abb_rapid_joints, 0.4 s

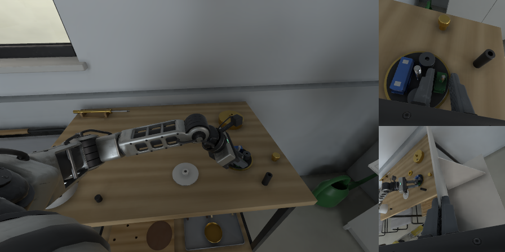R joints 119 68 -96 50 -46 99 -27, 481 -454 1152, 34 68 -65, 50 -72 -49, 3. L joints 39 41 -52 109 -124 54 -1, 484 72 832, 43 -57 -70, -80 -59 -1, 25. Torso joints 357. Base. Head 31 39. Camera 114 44 1242, 67 40 -63, 52 -86 0
T_ROB_R: MoveAbsJ [119.5,67.7,-95.8,50.4,-45.7,99.5,-27.0], vmax, fine, tool0;
T_ROB_R: g_MoveTo 2.7;
T_ROB_L: MoveAbsJ [39.5,41.4,-52.5,109.4,-123.5,54.4,-1.4], vmax, fine, tool0;
T_ROB_L: g_MoveTo 24.6;
Set_torso [357.2];
Set_base [0.0,0.0,0.0];
Set_head [31.0,39.0];

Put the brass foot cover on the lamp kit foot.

T_ROB_R: MoveAbsJ [119.5,67.7,-95.8,50.3,-45.5,99.6,-26.9], vmax, fine, tool0;
T_ROB_R: g_MoveTo 0.0;
T_ROB_L: MoveAbsJ [42.5,41.7,-51.4,111.4,-121.7,58.5,0.4], vmax, fine, tool0;
